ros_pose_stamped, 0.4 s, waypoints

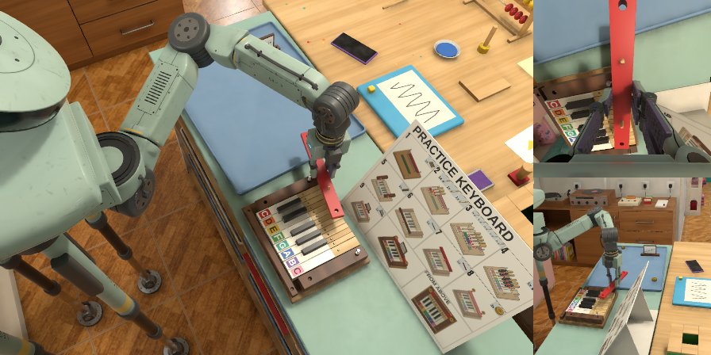R 669 -113 109, 0 1 -100, 98 -22 0, 29. Base. Camera 293 -545 1012, 23 45 -86, 89 -46 0
pose: {position: {x: 0.6685, y: -0.1129, z: 0.1091}, orientation: {x: -0.780, y: -0.626, z: -0.003, w: 0.004}}
gripper: {position: 0.0290}
base: {forward: 0.0000, left: 0.0000, turn_left: 0.000}

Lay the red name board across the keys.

pose: {position: {x: 0.6481, y: -0.1997, z: 0.1031}, orientation: {x: -0.708, y: -0.706, z: -0.001, w: 0.000}}
gripper: {position: 0.0000}
base: {forward: -0.0001, left: 0.0000, turn_left: 0.000}
